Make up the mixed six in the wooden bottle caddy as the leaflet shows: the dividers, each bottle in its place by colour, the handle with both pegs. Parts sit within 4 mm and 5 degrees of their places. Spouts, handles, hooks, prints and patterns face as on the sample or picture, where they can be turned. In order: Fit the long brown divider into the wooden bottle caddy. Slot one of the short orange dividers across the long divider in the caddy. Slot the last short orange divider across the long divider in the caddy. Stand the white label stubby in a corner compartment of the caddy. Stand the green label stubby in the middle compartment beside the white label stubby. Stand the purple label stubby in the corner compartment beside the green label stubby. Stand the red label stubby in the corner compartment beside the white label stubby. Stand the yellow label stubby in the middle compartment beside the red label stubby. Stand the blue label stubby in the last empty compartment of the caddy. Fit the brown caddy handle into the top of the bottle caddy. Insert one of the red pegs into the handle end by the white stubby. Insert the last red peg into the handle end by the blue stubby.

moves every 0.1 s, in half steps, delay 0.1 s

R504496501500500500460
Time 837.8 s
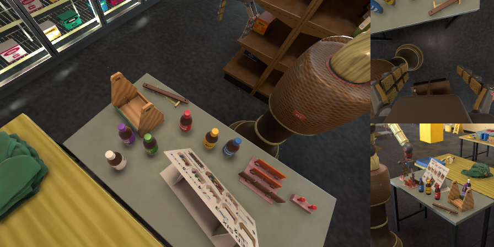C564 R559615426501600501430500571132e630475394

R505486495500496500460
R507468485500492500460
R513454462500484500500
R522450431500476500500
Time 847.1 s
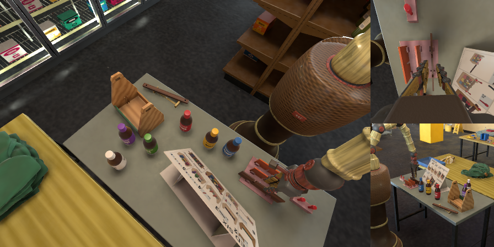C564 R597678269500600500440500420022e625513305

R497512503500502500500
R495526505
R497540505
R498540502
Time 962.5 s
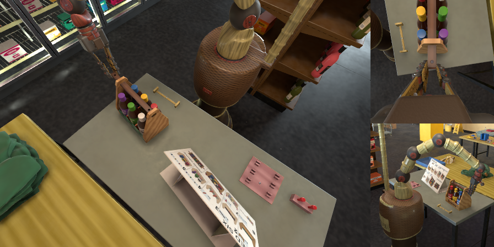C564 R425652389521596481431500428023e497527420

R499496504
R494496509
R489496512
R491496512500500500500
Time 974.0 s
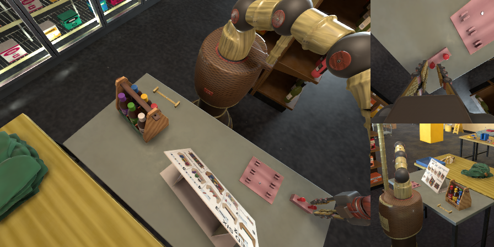C564 R647684247499600499467500594026e612570337

R499508504
hold
R500498502
hold
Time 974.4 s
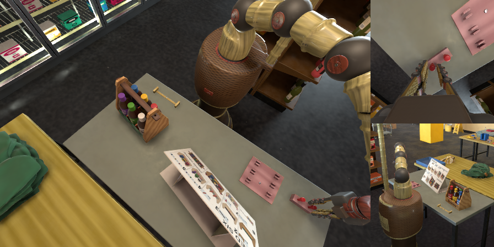C564 R647687247499600500467500594026e612572337

R499496504
hold
hold
hold
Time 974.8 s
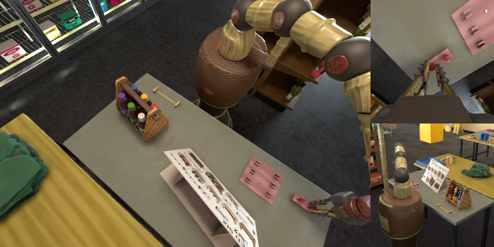C564 R647688247499600500467500594016e612572337

hold
R500492502498488500500
R500490502500476500500
R500488502500462500500
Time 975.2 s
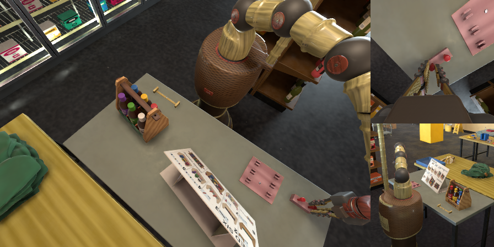C564 R647688247499600500465500594015e612572337

R500490502498452500500
R499494506498446500500
R499492506500448500500
R499494504500458500500
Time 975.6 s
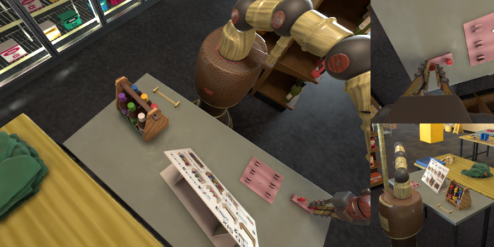C564 R647686247500600499438501578015e612571337

R499494504500472500500
R499496504500486500500
hold
hold
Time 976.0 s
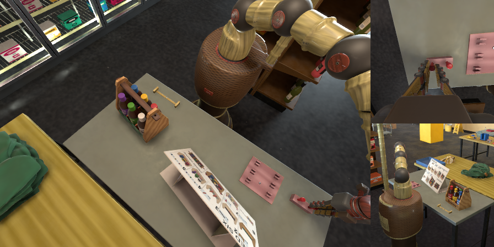C564 R647686247500600499423500563015e612571337

hold
R499476504
R497454503
R492424506
R485408513
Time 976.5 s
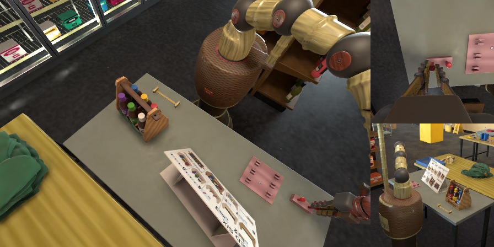C564 R647682247500600499422500563015e611568338

R471396518
R455396525500502500500
R437404533
R425414540502502500500
